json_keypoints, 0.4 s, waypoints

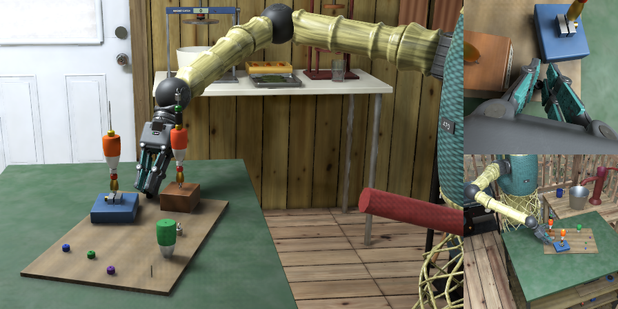R 881 -80 46, 30 52 -80, 87 -50 0, 15. Camera 857 1235 531, -12 -95 -30, -99 13 0
{"arm": {"points": [844.7, -142.8, 141.7, 865.7, -71.5, 45.9, 895.7, -88.8, 45.8]}}

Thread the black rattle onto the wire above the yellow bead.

{"arm": {"points": [845.6, -130.2, 218.0, 878.1, -64.1, 122.0, 902.4, -83.3, 122.0]}}
